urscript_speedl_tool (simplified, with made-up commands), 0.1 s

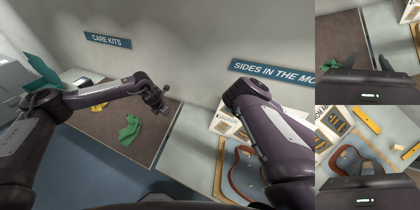R 573 575 110, 36 92 15, 39 0 -92, 31. L 38 508 412, 31 90 31, 71 0 -71, 70. Base. Camera 1561, 0 73 68, 100 0 0

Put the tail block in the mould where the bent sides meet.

right: speedl(in_tool([-0.123, 0.000, -0.055, 0.26, 0.02, -0.64]), a=5)
right: rq_move(255)
left: speedl(in_tool([0.000, 0.000, 0.000, 0.00, 0.00, 0.00]), a=5)
left: rq_move(93)
set_base([0.000, 0.000, 0.00])
